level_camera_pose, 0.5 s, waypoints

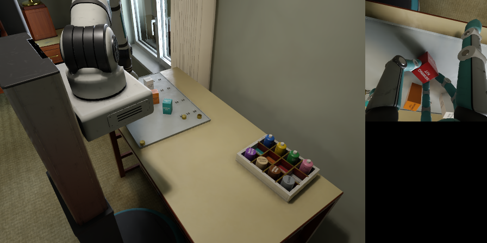R -272 720 1066, 0 100 0, 19 0 98, 43, tips 0 -31 147, 107 -35 135, 17 23 147, -17 23 147, -114 -37 128. Base. Camera 799, 0 64 77, 100 0 0
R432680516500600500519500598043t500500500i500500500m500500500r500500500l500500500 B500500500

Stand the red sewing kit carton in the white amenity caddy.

R446673507500600500515500599028t500510496i504499496m496492496r504493497
